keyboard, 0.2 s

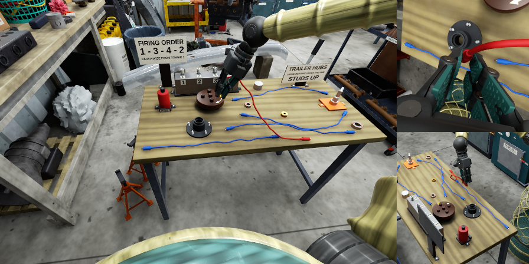R 89 407 618, -40 92 0, 91 40 10, 15. Base. Camera 619, 0 72 69, 100 0 0

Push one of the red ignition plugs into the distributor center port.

> d7 f8 w22 i5 q7 l1 x14
